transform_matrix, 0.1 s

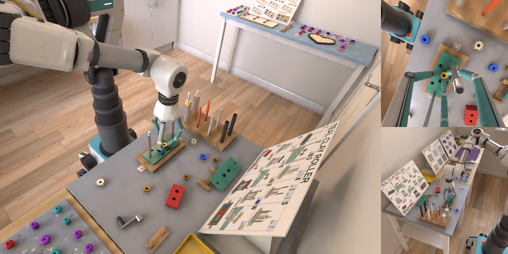R 472 -71 40, -4 -1 -100, 100 -8 -4, 16, tips 0 -14 199, 12 7 199, -13 6 200. Base. Camera 835 -450 637, -41 60 -69, 76 64 10
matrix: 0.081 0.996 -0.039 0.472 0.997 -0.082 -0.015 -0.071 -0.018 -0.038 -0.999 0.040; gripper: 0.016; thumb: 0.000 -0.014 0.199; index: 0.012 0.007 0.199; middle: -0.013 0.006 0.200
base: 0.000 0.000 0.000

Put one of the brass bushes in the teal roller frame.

matrix: 0.081 0.996 -0.039 0.472 0.997 -0.081 -0.015 -0.071 -0.018 -0.038 -0.999 0.037; gripper: 0.000; thumb: 0.000 -0.009 0.198; index: 0.007 0.003 0.198; middle: -0.008 0.002 0.198
